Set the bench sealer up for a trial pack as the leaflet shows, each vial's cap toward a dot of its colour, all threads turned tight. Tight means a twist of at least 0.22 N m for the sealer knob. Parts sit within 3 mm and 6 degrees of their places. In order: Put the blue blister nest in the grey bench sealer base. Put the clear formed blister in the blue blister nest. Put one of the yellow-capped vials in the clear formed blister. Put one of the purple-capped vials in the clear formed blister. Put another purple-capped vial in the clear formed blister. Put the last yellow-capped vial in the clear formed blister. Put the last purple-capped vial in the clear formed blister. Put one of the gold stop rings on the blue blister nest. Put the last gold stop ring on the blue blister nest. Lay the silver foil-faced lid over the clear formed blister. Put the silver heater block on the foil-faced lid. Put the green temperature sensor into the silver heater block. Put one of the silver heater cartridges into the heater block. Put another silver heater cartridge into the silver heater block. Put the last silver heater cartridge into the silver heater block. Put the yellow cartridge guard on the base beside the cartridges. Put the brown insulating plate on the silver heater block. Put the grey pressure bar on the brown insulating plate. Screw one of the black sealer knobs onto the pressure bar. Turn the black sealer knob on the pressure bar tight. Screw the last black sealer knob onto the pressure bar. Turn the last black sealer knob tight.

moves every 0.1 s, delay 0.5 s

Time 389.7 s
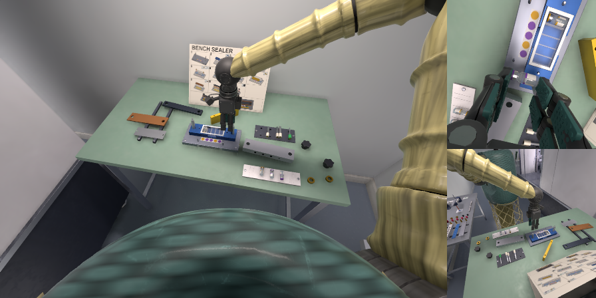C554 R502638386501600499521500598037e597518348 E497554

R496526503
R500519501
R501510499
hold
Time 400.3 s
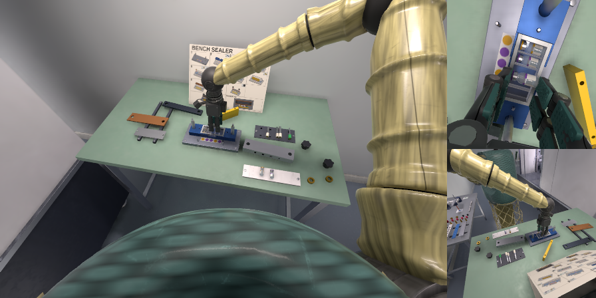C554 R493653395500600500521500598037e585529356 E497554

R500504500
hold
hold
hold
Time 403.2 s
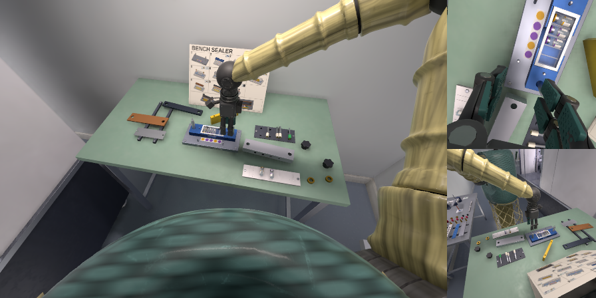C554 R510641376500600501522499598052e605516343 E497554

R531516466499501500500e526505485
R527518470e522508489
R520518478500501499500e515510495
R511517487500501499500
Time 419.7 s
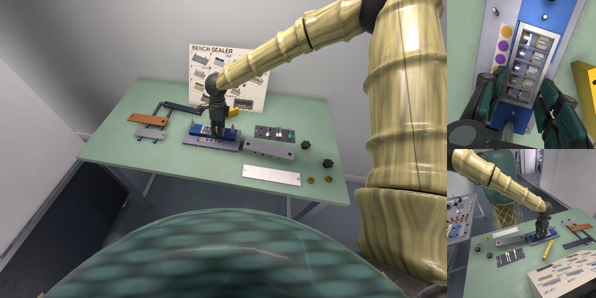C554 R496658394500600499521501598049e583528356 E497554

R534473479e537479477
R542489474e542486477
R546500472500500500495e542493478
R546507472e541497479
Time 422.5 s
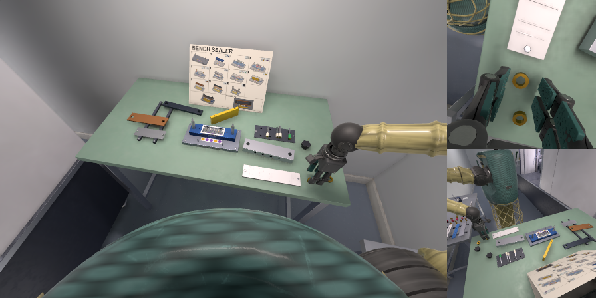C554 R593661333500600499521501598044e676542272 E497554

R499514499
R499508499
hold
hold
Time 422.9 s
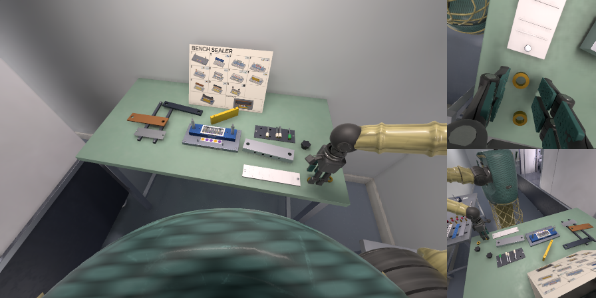C554 R593664333501600499520501598044e675543276 E497554

hold
R500499500500500500476
hold
hold
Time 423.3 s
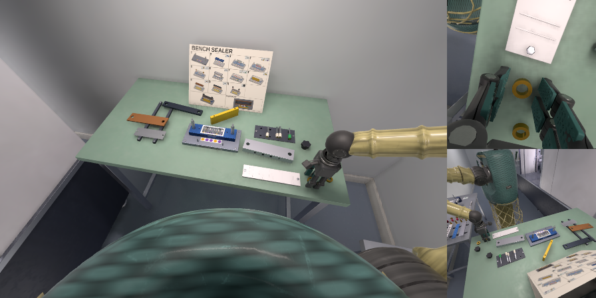C554 R592669333501600499521501598044e675543278 E497554

R499500500
R499498500
R498490501e502500494
R494481503500500500496e500495495
R484474510e490482512
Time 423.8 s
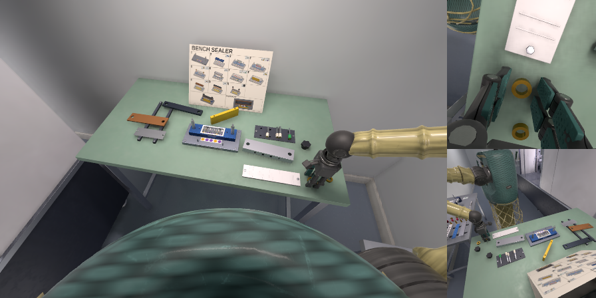C554 R592669333501600499521501598024e675543278 E497554

R473472519e480471531
R464477526e471467545
R459482528500500500500e465470550
R457485529e462474550
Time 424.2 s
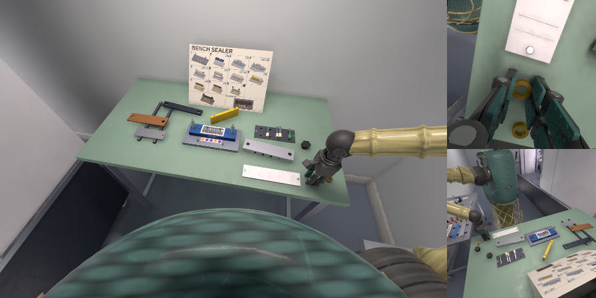C554 R592666333500600499521500598023e675542276 E497554

R457487530e462479547
R457488531e463483542
R456487531e462485538
R456487530e462487535
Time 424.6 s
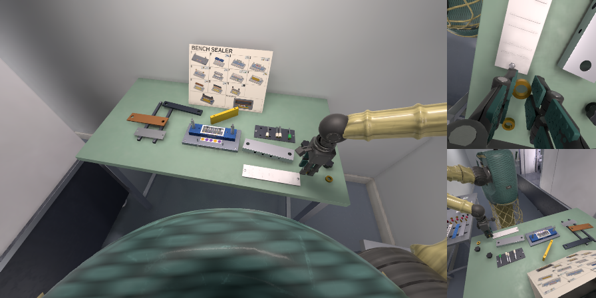C554 R580655342501600499521501598023e663528294 E497554

R457487530e462489533
R457487531e463491530
R457488531e463493528
R457488531e463495526
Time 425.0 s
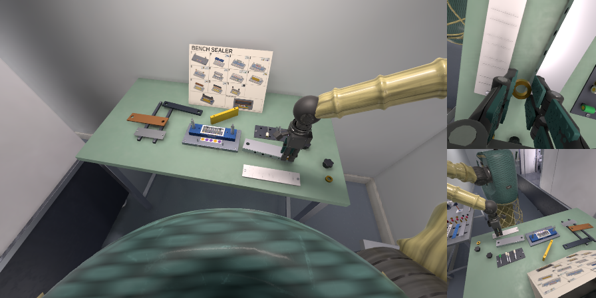C554 R562650355501600499521500598023e645520314 E497554

R457487531e464496524
R458488530e464498522
R459490529e465500521
R462495527
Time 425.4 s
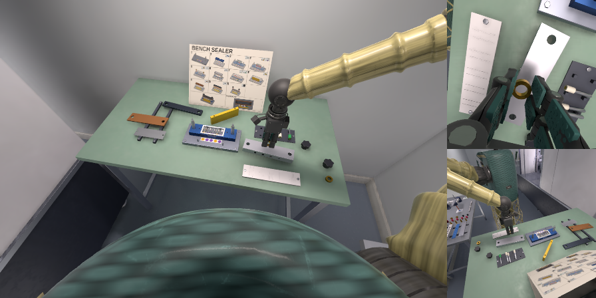C554 R543644369501600499521500598023e628516329 E497554

R467500523
R479506515
R489510508501500501500
R497508503
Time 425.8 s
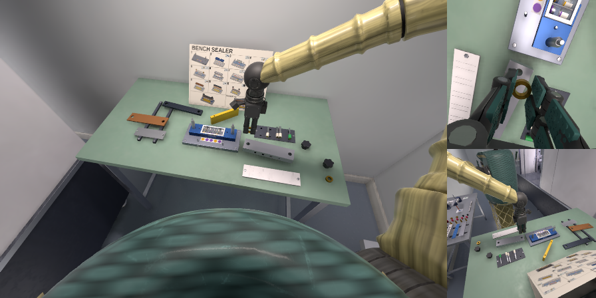C554 R525639382501600499521500598023e612515339 E497554

hold
R500500500
hold
R500501500
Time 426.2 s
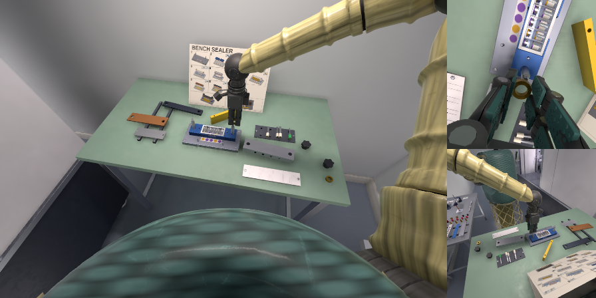C554 R513640390501600499521500598023e602517345 E497554

R500507500e500506503
R500515500e498510506
R499520500e496511507
R499522500e495511507
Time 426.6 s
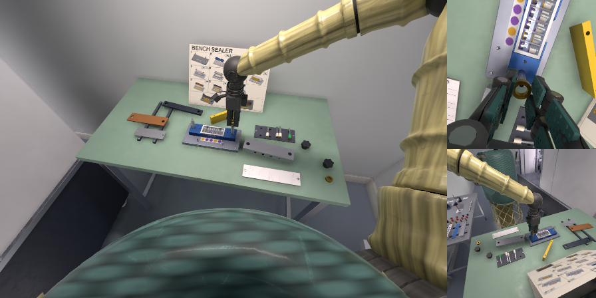C554 R512641391500600500521500598023e602517346 E497554

R500524499e495511507
R500523500e495512507
R500519500
R499513499
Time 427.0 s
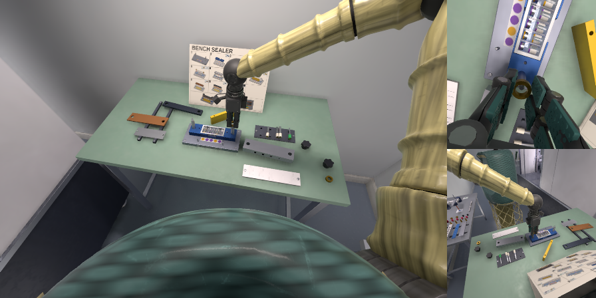C554 R512646391500600500521500598023e601521348 E497554

R499506499
hold
hold
R500500500500500500512
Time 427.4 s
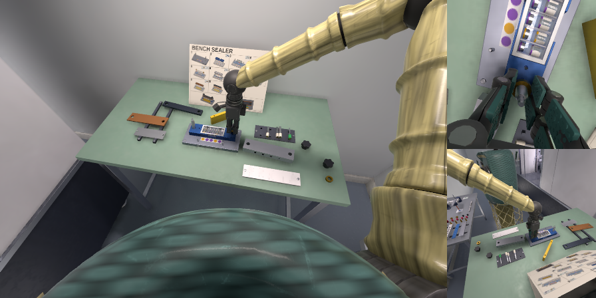C554 R512656391500600500521500598023e598526351 E497554

hold
R500500500
hold
R500498500
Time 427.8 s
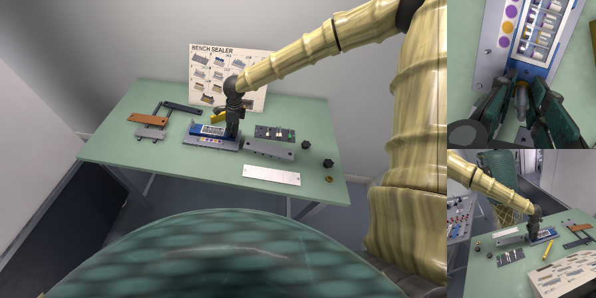C554 R512658391500600500521500598023e598526351 E497554

R500489500
R500477500
R500463499e510483489
R503456497e515480485
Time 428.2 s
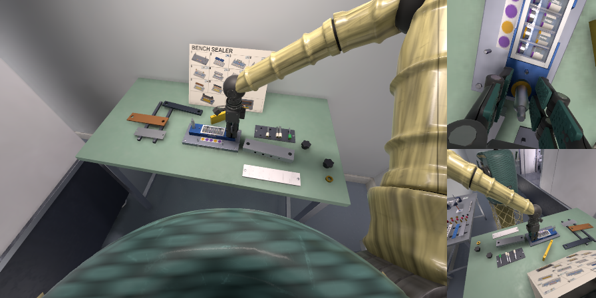C554 R512658391500600500521500598035e598526351 E497554

R516460491e524481480
R530472483
R541489477
R547503475e542499475
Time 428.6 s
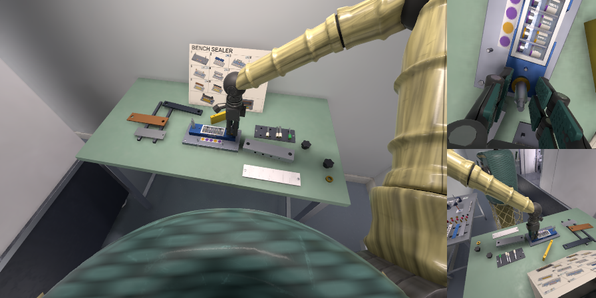C554 R513652391500600500521500598035e600521348 E497554

R548510474e544505474
R548511474e543505472
R548510473e542506470
R548509473499500499504e542507468
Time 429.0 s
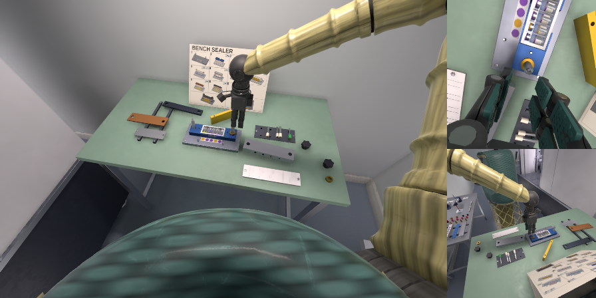C554 R521637386500600501521499598035e614514338 E497554

R548509473e542510466
R548510473500500499509e543511462
R548510473e542514459
R548509474e543518455
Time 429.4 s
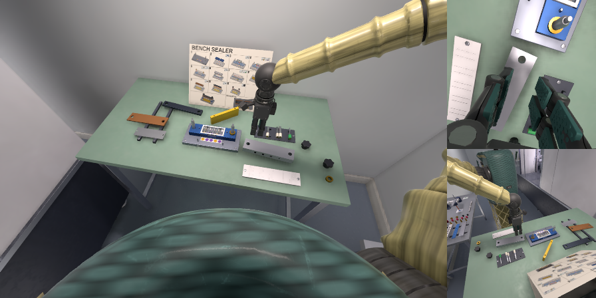C554 R542641374500600500521500598035e633516325 E497554

R549509474
R549510473
R547509474e538530445
R544508476e536537443
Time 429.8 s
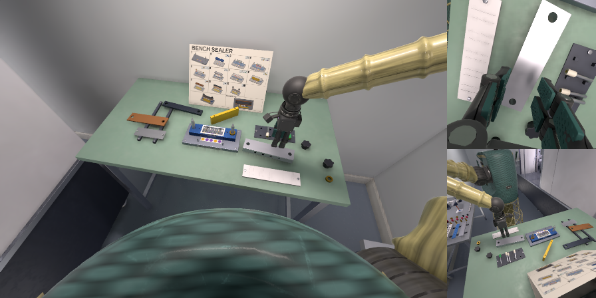C554 R563645362500600501521500598044e651522308 E497554

R533507482e526533456
R520505489
R513503494
R510502494
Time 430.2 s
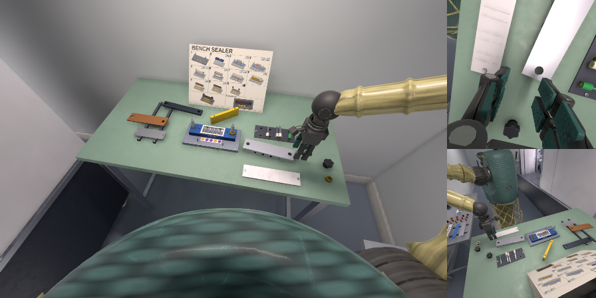C554 R584649351500600500521500598044e669534284 E497554

R511501493
R512501493
R513502493e508524478
R512503493e505518482
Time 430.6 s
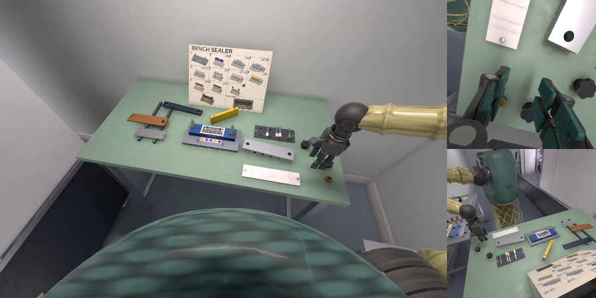C554 R596652344499600500521500598044e677546269 E497554

R510504493e499485493
R511505493e492453503
R512506493e490451504
R512506493e490461503
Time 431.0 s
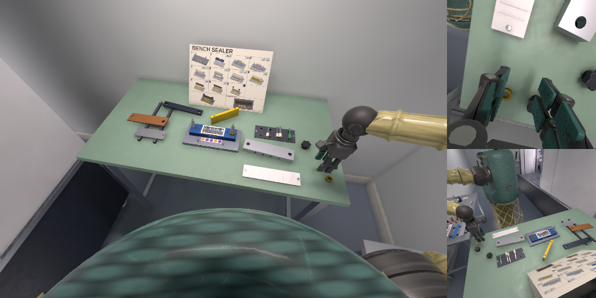C554 R601653341500600500521500598044e682556259 E497554

R513505492e490465502
R512508493e490470505
R507514496e490477513
R503513498e492486514
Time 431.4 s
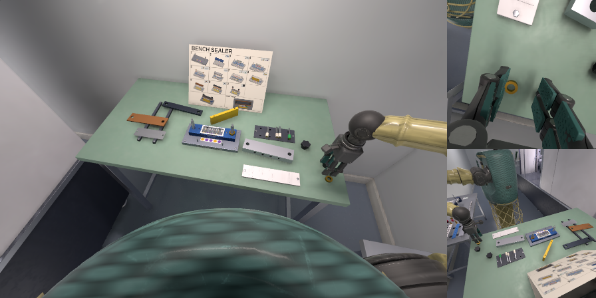C554 R606655338500600500521500598044e679543258 E497554

Re496494507
R500500499
hold
hold
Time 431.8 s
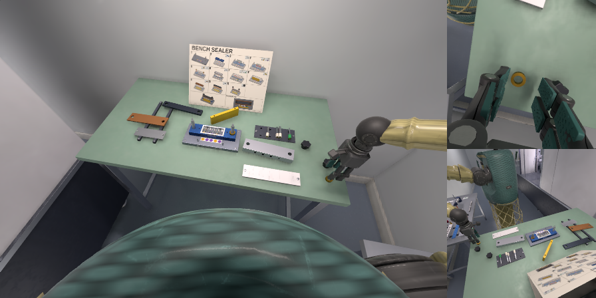C554 R612658335500600500521500598044e675531262 E497554

hold
hold
R499500500
hold
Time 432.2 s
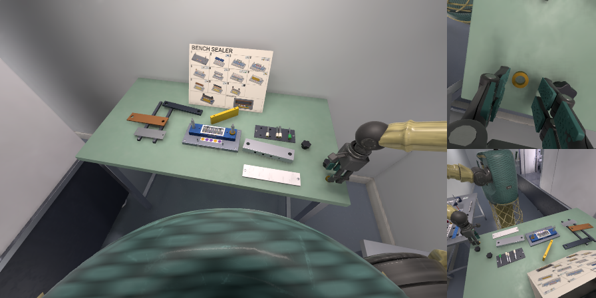C554 R612661334501600500521500598044e674529263 E497554

hold
R499499500
R499499500
R499501500
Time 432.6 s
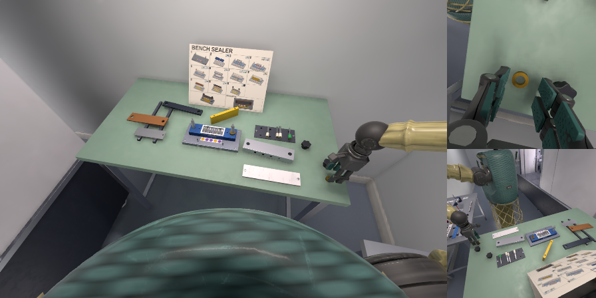C554 R612661334501600500521500598044e674529263 E497554

R499509499e497496510
R498516498e493492519
R499517499e493494519
R499514500e495497515
R499507500500500501500e497499508
